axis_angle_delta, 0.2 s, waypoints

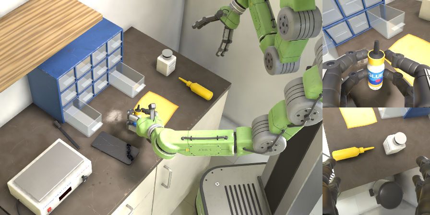R 239 -356 190, 55 12 -83, 48 -85 20, 126, tips 18 -74 147, 18 74 147, -18 74 147, -18 -74 147. L 537 -91 83, 27 -84 -46, -96 -20 -20, 23, tips 19 19 146, 18 -20 146, -18 -20 146, -18 19 146. Camera 683 964 1405, -14 -63 -77, -99 13 7

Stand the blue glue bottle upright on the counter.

right position: 0.0 0.0 0.0
left position: 2.5 -0.8 0.1; rotation: -0.78 0.22 0.59 22.9; gripper: 0.9; thumb: 0.0 -2.6 -1.2; index: 0.0 3.6 -1.9; middle: 0.0 3.6 -1.9; ring: 0.0 -3.5 -1.9
